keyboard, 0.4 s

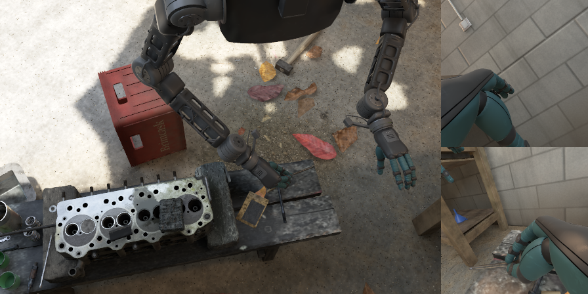R 224 1350 589, 71 66 23, 38 -8 -92, 0, tips 14 39 123, 23 51 124, 6 56 125, -11 43 55. L 488 1154 495, 19 71 -68, -19 70 69, 96, tips 15 12 123, 21 -106 124, 4 -106 125, -13 -107 122. Base. Camera 1432, 0 89 46, 100 0 0

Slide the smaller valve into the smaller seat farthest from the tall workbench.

R> r1 thumb -1 -2 0 middle 1 1 0
